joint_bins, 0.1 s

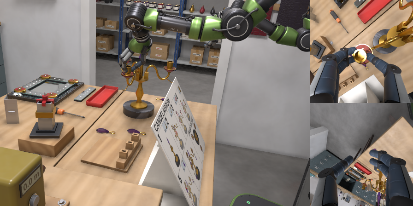R joints -19 -2 115 -38 -63 -125, 565 -138 315, 41 2 -91, -80 49 -35, 38, tips 0 -28 146, 12 27 146, -12 27 146. L joints 22 33 62 35 -103 39, 684 374 253, 41 0 -91, -41 -89 -19, 20, tips 0 19 144, 12 -19 146, -12 -17 146. Torso joints 833. Base. Camera 30 1324 602, 44 -81 -39, -86 -51 9

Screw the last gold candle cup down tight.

128 128 128 128 128 128 76 128 128 128 128 128 128 128 128 128 128 144 98 110 124 85 10 128 128 128 128 128 128 128 128 128 128 128 128 128
